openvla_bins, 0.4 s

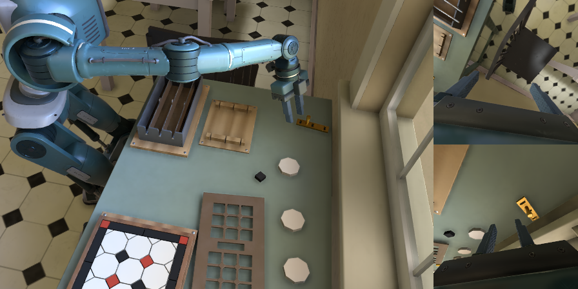R 229 -88 1127, 24 82 51, 73 -50 47, 40. L 12 -522 1236, -4 65 76, -13 -75 64, 110. Base. Camera 1658, 4 -65 -76

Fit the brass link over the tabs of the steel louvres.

145 122 134 115 113 85 93 128 128 128 128 128 128 255 128 128 128
